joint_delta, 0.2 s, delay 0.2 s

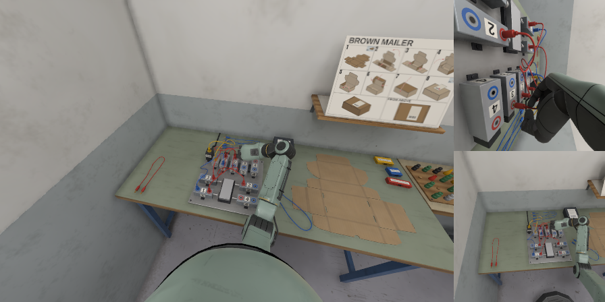R joints 19 30 84 56 -94 -126, 737 -23 96, 73 19 -66, -26 97 -1, 0, tips 22 42 129, 25 68 131, 8 52 89, -13 48 80. Torso joints 634. Base. Head 7 46. Camera 110 9 755, 69 8 -72, 11 -99 0

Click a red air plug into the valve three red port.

R500498494499504494500t500506500i500492500m500500500r500500499 B500500500
